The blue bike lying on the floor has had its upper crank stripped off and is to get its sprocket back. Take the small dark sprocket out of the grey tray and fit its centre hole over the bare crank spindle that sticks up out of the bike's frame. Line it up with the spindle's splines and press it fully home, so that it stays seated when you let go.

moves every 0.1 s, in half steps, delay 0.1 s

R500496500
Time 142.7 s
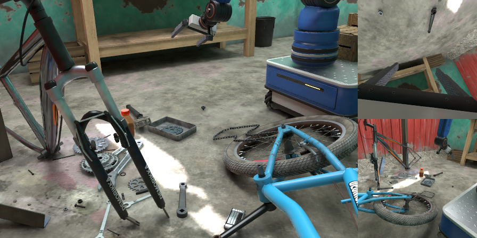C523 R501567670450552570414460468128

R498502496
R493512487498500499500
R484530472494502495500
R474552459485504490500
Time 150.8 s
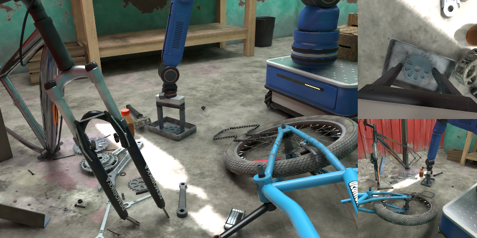C523 R481665623500600500413500549105

R500496500500500500490
R500496500500500500490
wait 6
R500486500
R501474498
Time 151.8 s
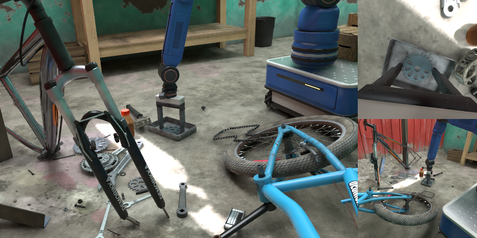C523 R481665623500600500413500549104

R500454497
R502436494
R501412486499500504500
R503400474498500509500
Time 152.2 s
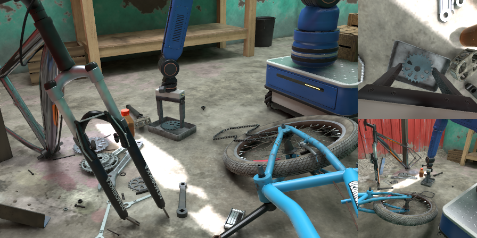C523 R481654621499600500413499549104

R504394460496500515500
R507398447494500521500
R508406429492500527500
R511416419489500527500
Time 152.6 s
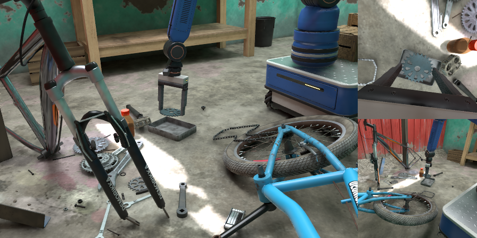C523 R482636613487599497414491550104

R514428409489498524500
R515438404488498521500
R520448398490500515500
R523456393491500508500
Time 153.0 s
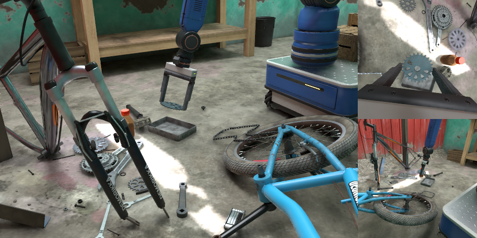C523 R485623595472595489416481550104

R526462390493498502500
R526468387493498499500
R526474387
R526480387494500498500
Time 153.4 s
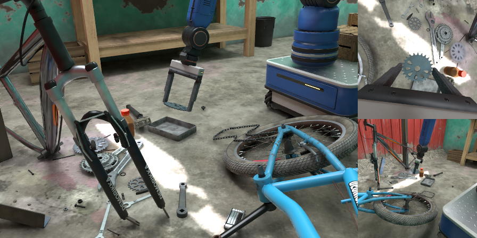C523 R490616573470594484416482551104

R527482386494498498500
R528486384494498498500
R526488383494498498500
R528492384
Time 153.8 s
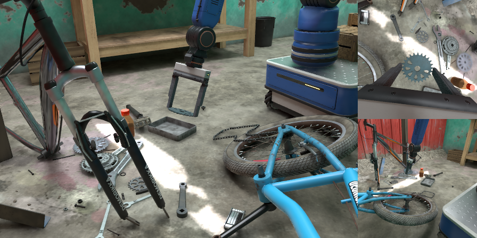C523 R496614551472594481415485551104

R528494384497500498500
R530498386497500498500
R530502386501500493500
R531504390504498485500
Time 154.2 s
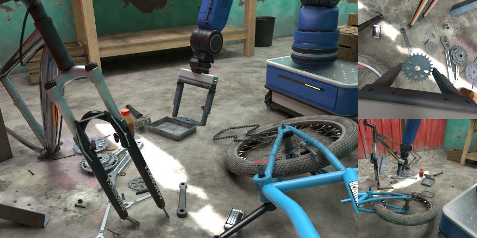C523 R501614528475594479415488551104

R532508395506498474500
R534508399502496466500
R535510405500496462500
R534508409498496460500
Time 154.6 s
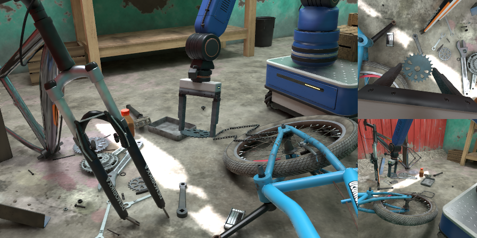C523 R509617504496598482413506549104

R532510411498496460500
R530510411499496463500
R526512419500498472500
R520510429501500480500
